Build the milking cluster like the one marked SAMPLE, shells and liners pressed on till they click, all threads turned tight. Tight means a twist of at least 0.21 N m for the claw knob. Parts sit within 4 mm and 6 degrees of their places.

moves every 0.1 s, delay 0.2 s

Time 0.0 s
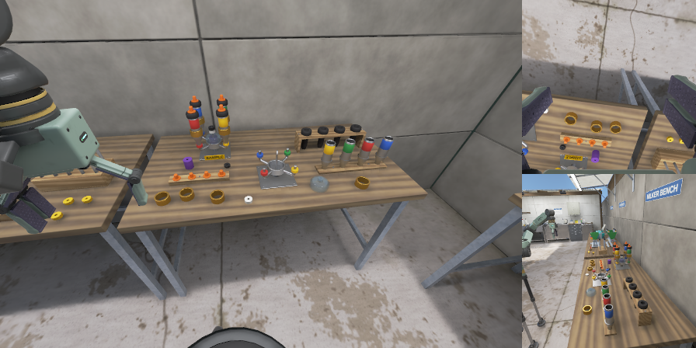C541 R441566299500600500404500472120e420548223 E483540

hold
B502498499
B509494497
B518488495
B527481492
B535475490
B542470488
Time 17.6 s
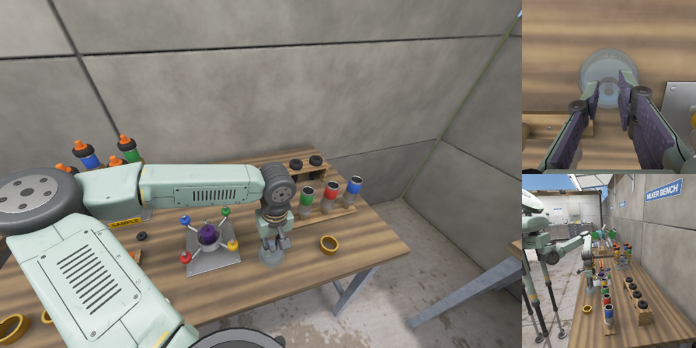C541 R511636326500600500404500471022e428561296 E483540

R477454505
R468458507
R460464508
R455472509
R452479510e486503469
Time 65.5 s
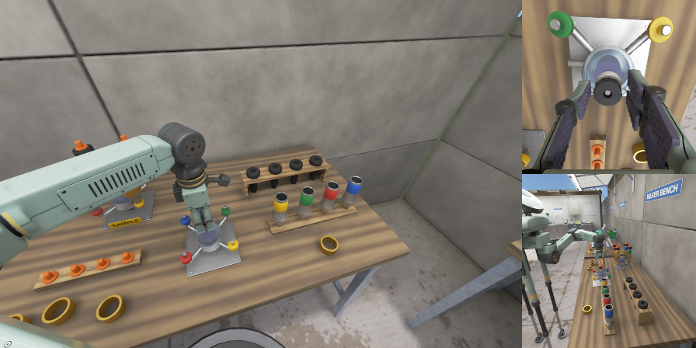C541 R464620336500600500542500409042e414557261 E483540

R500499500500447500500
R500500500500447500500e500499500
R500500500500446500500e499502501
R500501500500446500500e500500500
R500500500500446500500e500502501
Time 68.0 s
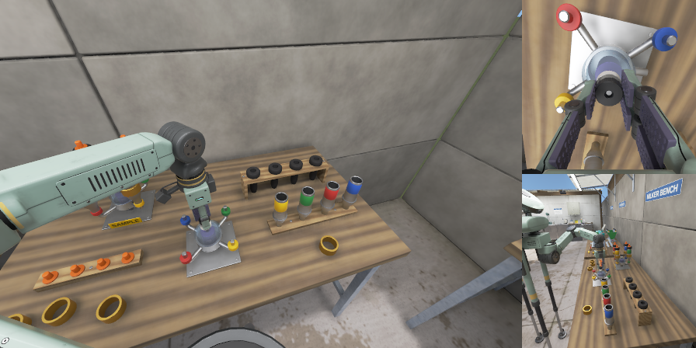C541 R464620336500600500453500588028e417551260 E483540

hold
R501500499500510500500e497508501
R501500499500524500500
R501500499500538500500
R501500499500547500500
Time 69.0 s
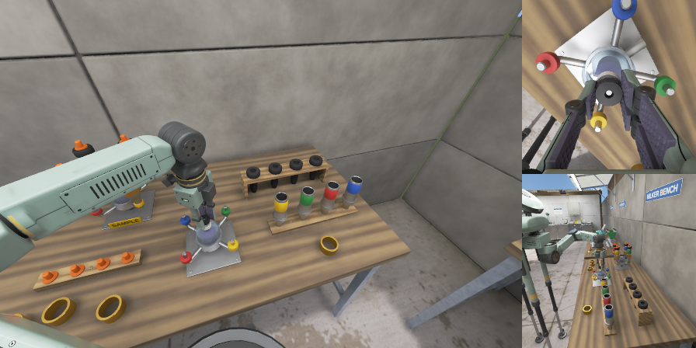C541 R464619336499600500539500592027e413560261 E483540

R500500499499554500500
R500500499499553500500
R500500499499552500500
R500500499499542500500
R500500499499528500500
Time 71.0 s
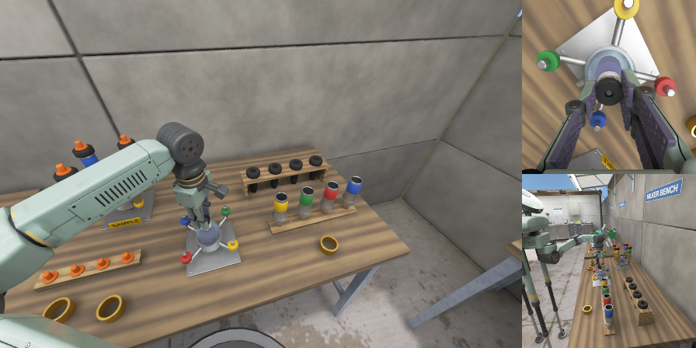C541 R464620336501600500463500407027e411572264 E483540

R500500499500554500500e499507501
R500500499500554500500e500496498
R500500499500553501500
R500500499500546501500
R500500499500539500500
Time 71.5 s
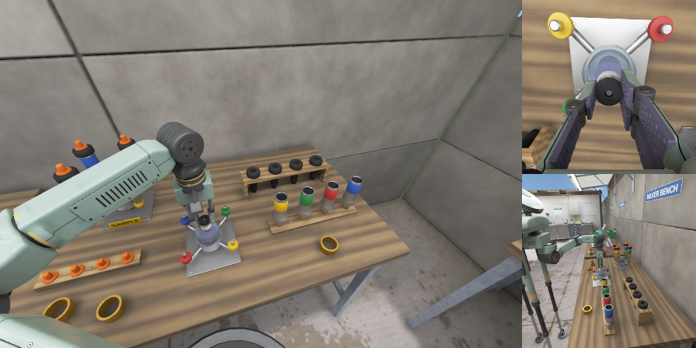C541 R464620336501600500402501479027e411572264 E483540

R500500499500524500500
hold
R500500499500502500500
hold
R500500499500500500515
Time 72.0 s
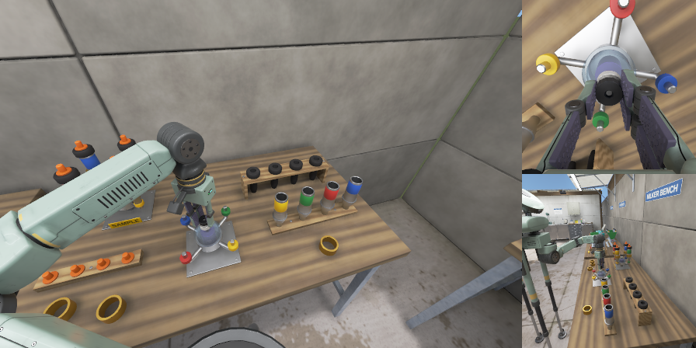C541 R464620336501600500405501533027e411575265 E483540

hold
hold
hold
R500500500500499500500
R500500500500489500500
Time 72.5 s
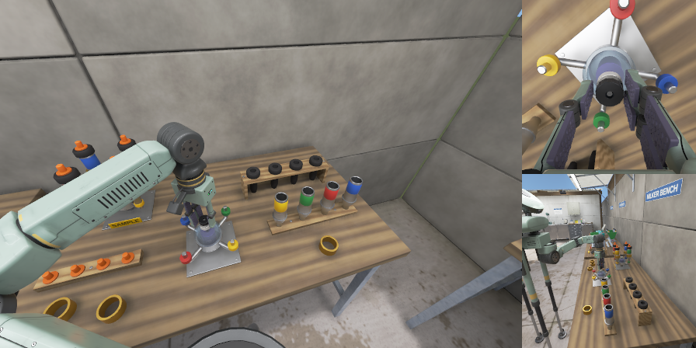C541 R464620336501600500406501533041e411576265 E483540

R500500500500476500500
R500500500500462500500e501487496
R500500500500452500500
R500500500500446500500
R500500500500444500500
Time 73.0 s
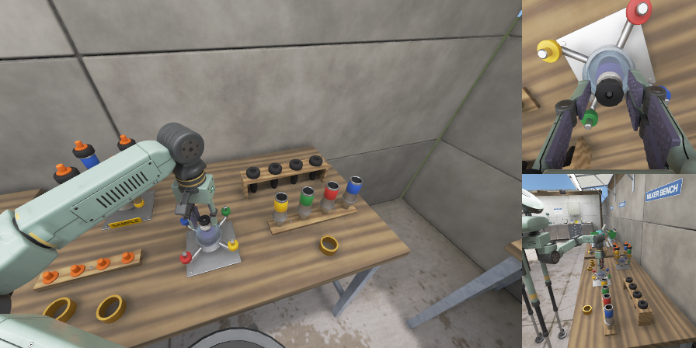C541 R464620336501600500400501501042e411573264 E483540

R500500500500445500500
R500500501500446500500
R500500500500445500500
R500499500500444500500e505478494
R500499500501445500500
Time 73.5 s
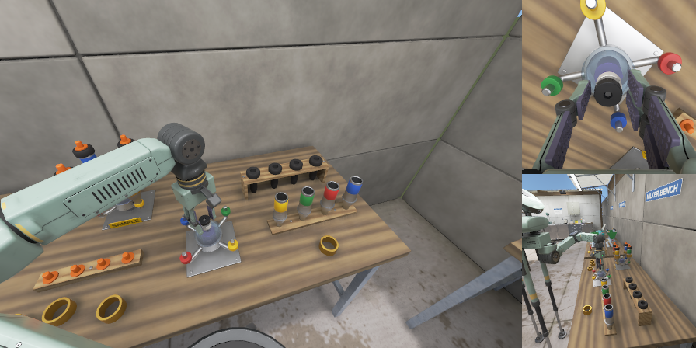C541 R464620336500600500443500418042e412564262 E483540

R500500500501446500500e502492497
R500500500500446499500e500500499
R500500501500444499500e500500500
R500500500500444500500e500501501
R500500500500445500500
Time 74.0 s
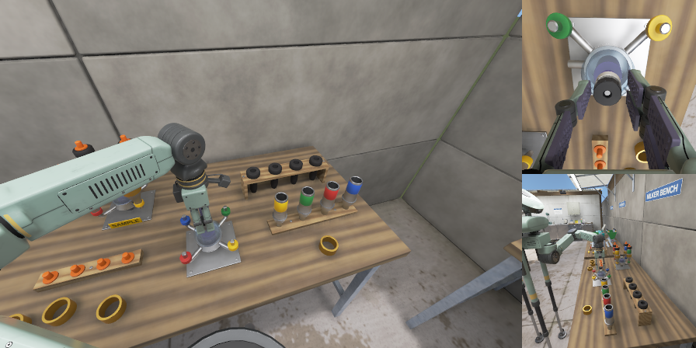C541 R464620336500600500539500408042e414557260 E483540

R500500500500446500500e499503501
R500500500500444500500
R500500500500444500500e499504501
R500500500500445500500e500501501
R500500500500445500500e499501500
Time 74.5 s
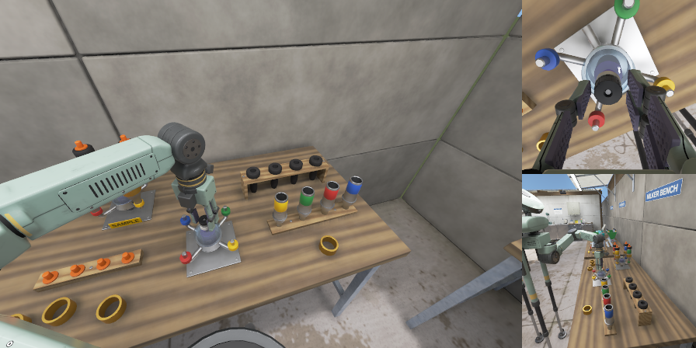C541 R464620336500600500599500485042e414556261 E483540

R500500500500445500500e499501500
R500500500500445500500e501498500
R500500500500445500500e499503500
R500500500500445500500e500499499
R500500500500445500500e499503501
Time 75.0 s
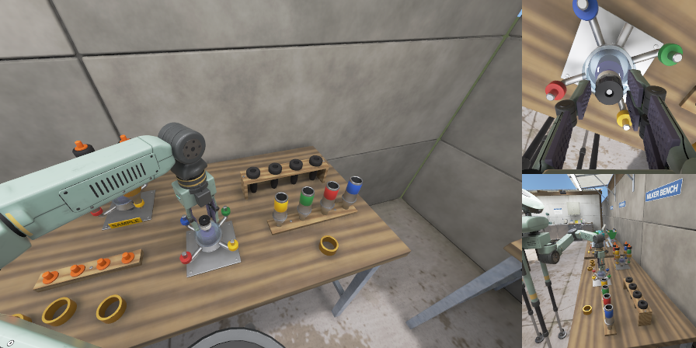C541 R464620336500600500566500575042e414557261 E483540

R500500500500453500500e499503501
R500500500500461500500
R500500500500476500500
hold
hold
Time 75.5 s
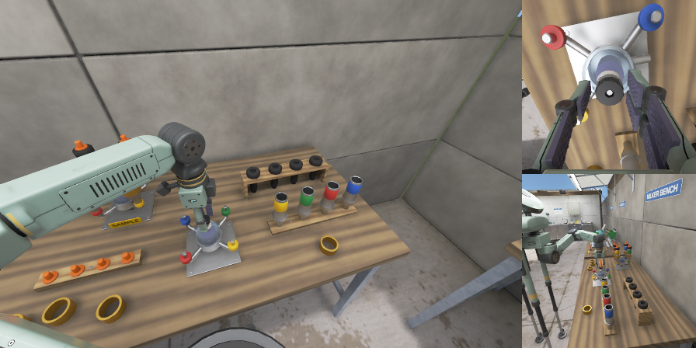C541 R464620336500600499483500599042e414557261 E483540

R500500500500500500477
hold
hold
hold
hold
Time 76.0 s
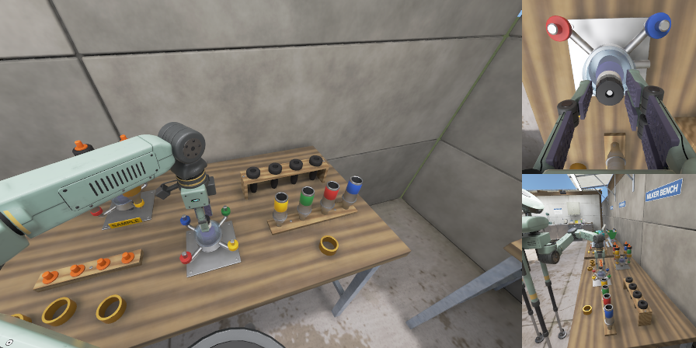C541 R464620336500600500474500597036e415556261 E483540

hold
hold
hold
R500500500500501500500
R500500500500510500500
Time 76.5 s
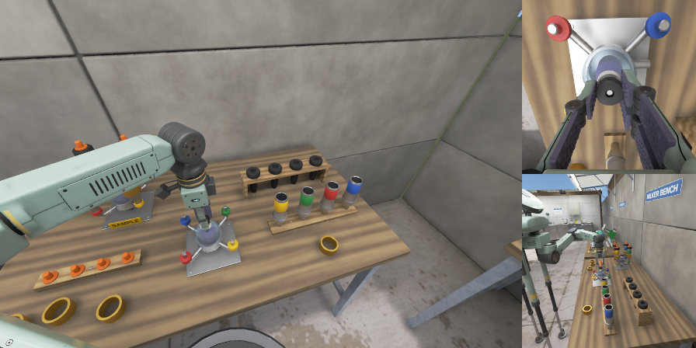C541 R464620336500600500475500597027e415556261 E483540

R500500500500523500500
R500500500500536500500e495516503
R500500500500545500500
R500500500500550500500
R500500500500552500500
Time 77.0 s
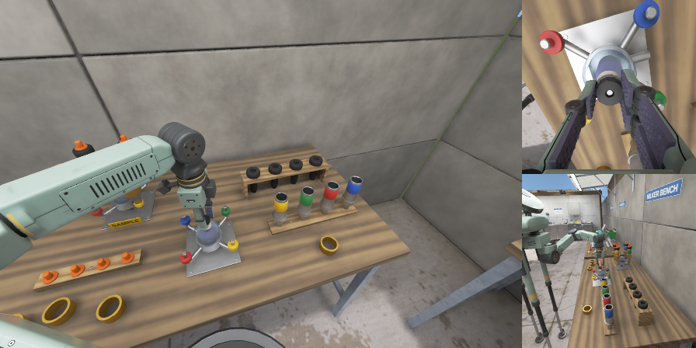C541 R464620336500600500505500600027e414559261 E483540

R500500500500552500500
R500500500500552500500
R501500500500551500500e497518504
R501500500500551500500
R501500500500552500500
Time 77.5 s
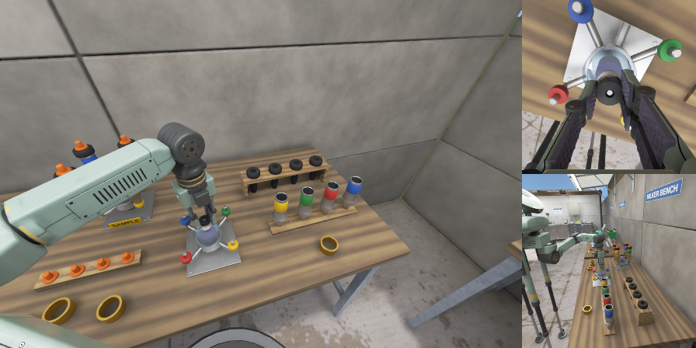C541 R464620336500600500584500555027e412568263 E483540

R501500499500552500500e500498499
R501500499500551500500
R501500499500552501500
R501500499500553501500e500498499
R501500499500553500500e500492496
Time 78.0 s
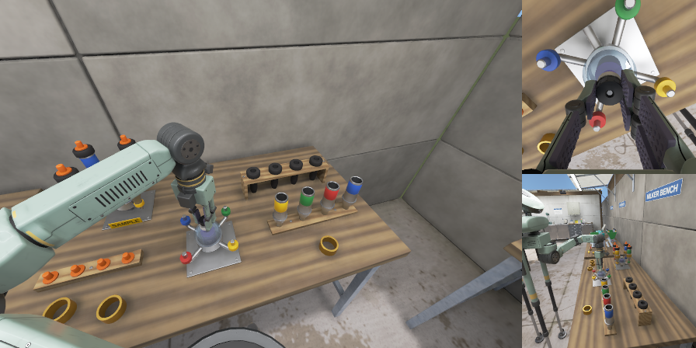C541 R464620336500600500594500465027e411572264 E483540

R501500499500552500500
R501500499500552500500
R501500499500552500500e500498499
R501500498501551500500
R501500498501552500500
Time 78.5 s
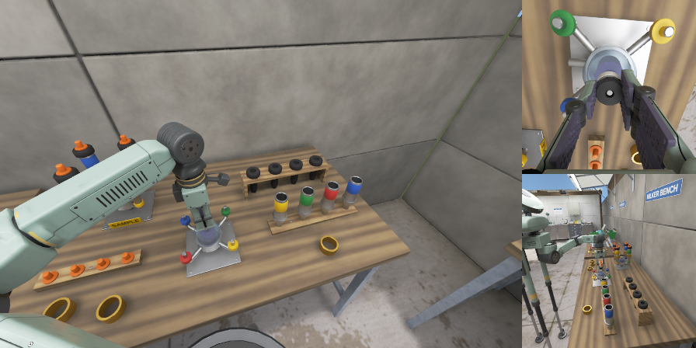C541 R464620337500600500535500406027e411574265 E483540

R500500498500552500500e500497498
R500501498500552500500e501491497
R500501498500552500500
R500501498500545500500
R500501498500538500500e500495497
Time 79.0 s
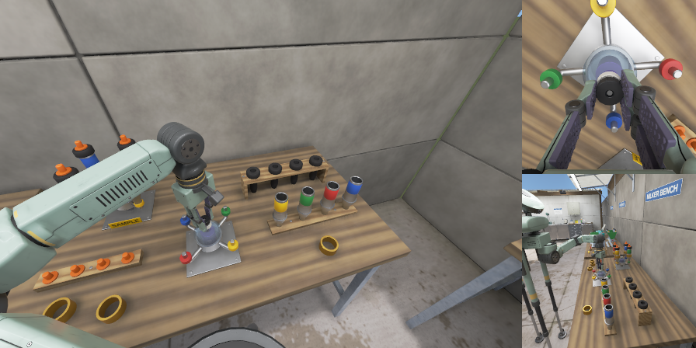C541 R464620337500600500437500422027e411572264 E483540

R500501499500529500500e501488496
R500501499500524500500
R500501499500519500500
R500501499500514500500
R499501499500509500500
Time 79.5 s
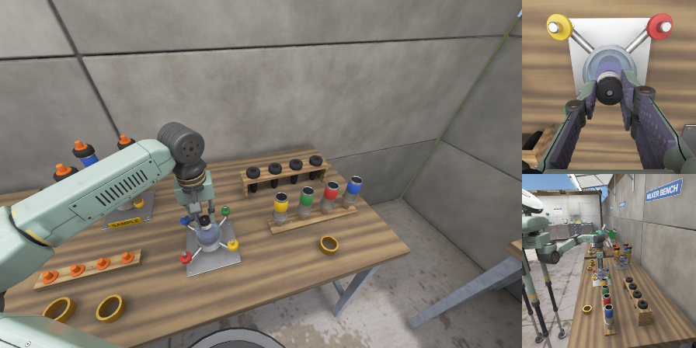C541 R464620337500600500403500476027e411571264 E483540

hold
hold
R500501499500501500539
hold
hold
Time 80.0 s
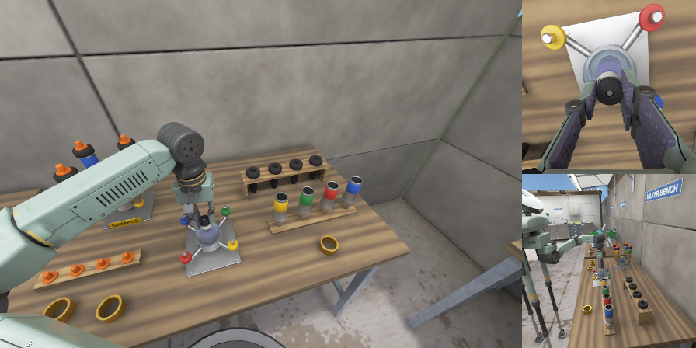C541 R464620336500600500401500489027e411573264 E483540

hold
hold
hold
hold
hold
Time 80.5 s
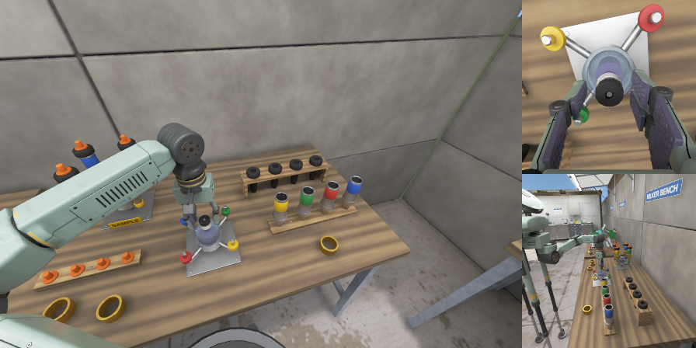C541 R464620336500600500401500490056e411573264 E483540

R500499500
R500494500
R500487500
R503475501e504478500
R507464502e509462501
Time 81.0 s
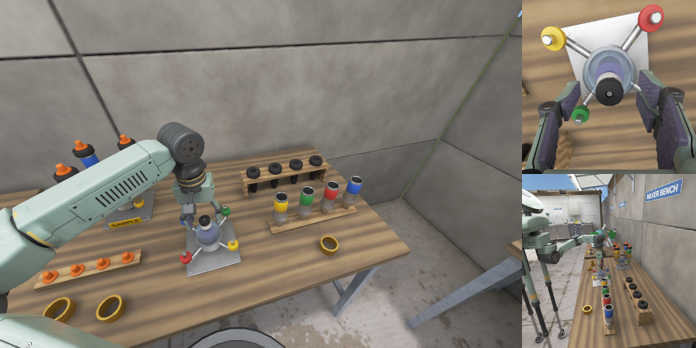C541 R464619336501600500401501490066e411572264 E483540

R513462504500499500500e511463506
R519469506
R527483510500498500500
R535494513500498500500
R544499515500498500500e516496539
